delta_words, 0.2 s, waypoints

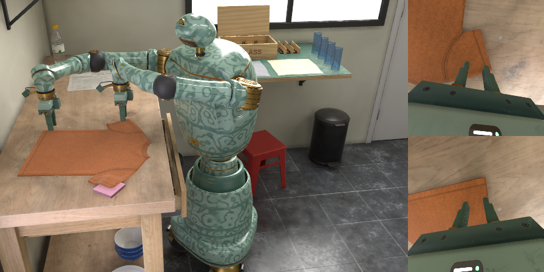R -598 817 1520, 1 100 0, -5 0 100, 33. L -326 816 1608, 0 100 0, -4 0 100, 31. Base. Camera 1737, 1 49 87, 100 -1 0

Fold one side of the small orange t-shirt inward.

R left 1 up 1 cw 1 L left 3 down 1 away 2 tipaway 0 B500500500
